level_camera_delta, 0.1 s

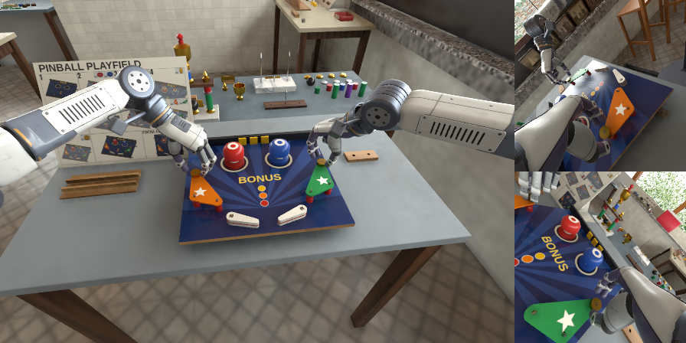R 168 431 500, 0 100 -1, -55 1 84, 30, tips 16 25 124, 24 70 125, 6 70 125, -10 41 65, -22 39 59. L -158 431 460, -1 100 0, -99 -1 17, 32, tips 15 -25 124, 24 -71 125, 6 -71 125, -10 -41 65, -21 -39 59. Base. Head -7 44. Camera 1335, 0 69 72, 100 0 0

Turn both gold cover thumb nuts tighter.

R500500500500463500504t499498500i500501501m500501500r500499501l500500501 L499500499500447500493t500497499i500502499m500502499r500500500l500500500 B500500500 E499500
